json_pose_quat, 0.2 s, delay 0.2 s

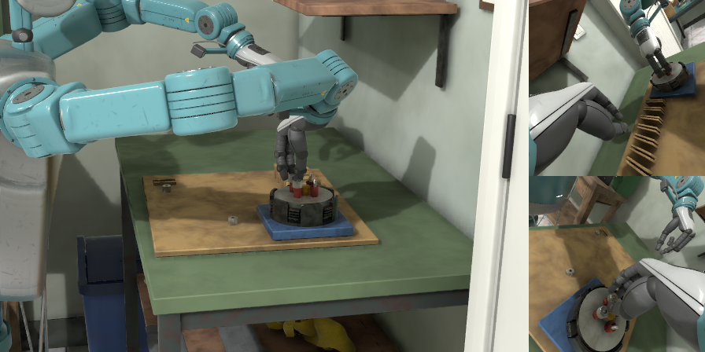R 554 -281 104, 0 0 -100, 6 100 0, 13, tips 11 33 123, 24 60 124, 5 63 125. L 625 -67 175, 14 -21 -97, -53 81 -26, 1, tips 16 -35 124, 16 -59 125, 7 -43 74. Base. Camera -154 -1614 561, 42 86 -29, 90 -44 1
{"right": {"position": [0.554, -0.281, 0.104], "rotation": [0.002, -0.028, -1.000, -0.001], "gripper": 0.013, "thumb": [0.011, 0.033, 0.123], "index": [0.024, 0.060, 0.124], "middle": [0.005, 0.063, 0.125]}, "left": {"position": [0.625, -0.067, 0.175], "rotation": [0.038, -0.286, 0.949, -0.124], "gripper": 0.001, "thumb": [0.016, -0.035, 0.124], "index": [0.016, -0.059, 0.125], "middle": [0.007, -0.043, 0.074]}, "base": [0.000, 0.000, 0.000]}

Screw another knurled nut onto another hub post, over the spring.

{"right": {"position": [0.555, -0.282, 0.116], "rotation": [0.003, 0.038, -0.999, 0.000], "gripper": 0.015, "thumb": [0.012, 0.032, 0.124], "index": [0.024, 0.059, 0.124], "middle": [0.005, 0.063, 0.126]}, "left": {"thumb": [0.016, -0.034, 0.124]}}
